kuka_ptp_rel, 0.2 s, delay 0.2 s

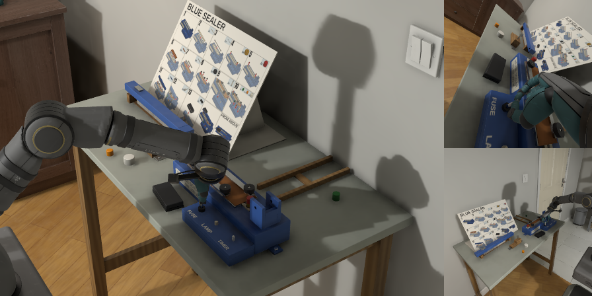R joints 15 35 -9 78 45 71 -99, 540 -65 60, -3 2 -100, 49 87 0, 0, tips 15 31 90, 16 45 91, 5 37 53. Torso joints 418. Base. Camera -109 -1179 1018, 45 71 -54, 85 -53 0

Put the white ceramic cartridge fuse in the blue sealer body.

PTP_REL {A1 0.03, A2 0.03, A3 0.01, A4 0.02, A5 0.01, A6 -0.02, A7 -0.05}
